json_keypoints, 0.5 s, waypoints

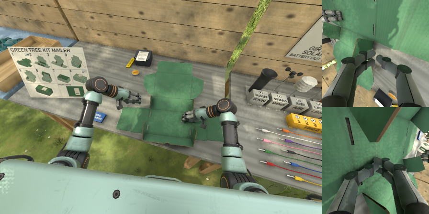R 480 -85 13, 2 71 -70, 0 70 71, 0, tips 0 1 142, 12 4 147, -12 4 147. L 529 190 83, 28 -58 -77, -1 80 -60, 1, tips 0 10 144, 12 -7 146, -12 -8 146. Base. Head 7 56. Camera 120 9 661, 55 7 -83, 12 -99 0
{"right": {"points": [477.1, -169.9, 97.3, 479.8, -91.7, 5.8, 479.8, -77.6, 20.1], "thumb": [0.0, 1.0, 141.9], "index": [11.5, 4.5, 146.9], "middle": [-11.5, 4.3, 146.8]}, "left": {"points": [494.9, 258.9, 174.7, 528.6, 197.9, 76.5, 528.7, 181.4, 88.9], "thumb": [0.0, 10.2, 144.2], "index": [11.5, -7.4, 145.8], "middle": [-11.5, -7.5, 145.6]}, "base": [0.0, 0.0, 0.000], "head": [0.120, 0.980]}

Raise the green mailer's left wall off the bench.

{"right": {"points": [476.7, -168.9, 86.7, 478.6, -89.3, -3.6, 478.6, -75.4, 10.8], "thumb": [0.0, -1.0, 142.9], "index": [11.5, -1.6, 144.6], "middle": [-11.5, -0.8, 144.7]}, "left": {"points": [416.1, 319.6, 200.7, 452.4, 317.3, 79.5, 452.1, 242.0, 107.5], "thumb": [0.0, 39.5, 145.7], "index": [11.5, -38.2, 147.2], "middle": [-11.5, -38.2, 147.1]}, "base": [-0.1, 0.0, 0.000], "head": [0.118, 0.980]}
